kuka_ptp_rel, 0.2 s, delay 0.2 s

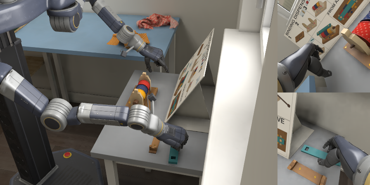R joints -23 53 8 40 18 -57 -2, 649 99 32, -14 38 -92, 94 35 0, 28, tips 15 17 124, 15 77 126, 6 44 74, -10 40 66, -21 39 60. L joints 107 94 -126 112 7 -18 69, 378 477 66, 21 22 -95, -97 -4 -22, 55, tips 15 1 124, 15 -95 126, 6 -43 74, -10 -41 66, -21 -39 60. Torso joints 480. Base. Camera 1034 -723 895, -45 69 -57, 86 51 -5

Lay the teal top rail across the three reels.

R: PTP_REL {A1 0.08, A2 0.04, A3 0.10, A4 -1.10, A5 0.26, A6 0.94, A7 -0.58}
R: GRIP(19.7)
R: SET_thumb({thumb_x 0.1, thumb_y 1.5, thumb_z 0.0})
R: SET_index({index_x 0.1, index_y -3.2, index_z 0.0})
L: PTP_REL {A1 -0.07, A2 0.00, A3 -0.01, A4 -0.05, A5 0.03, A6 -0.01, A7 0.01}
L: GRIP(55.1)
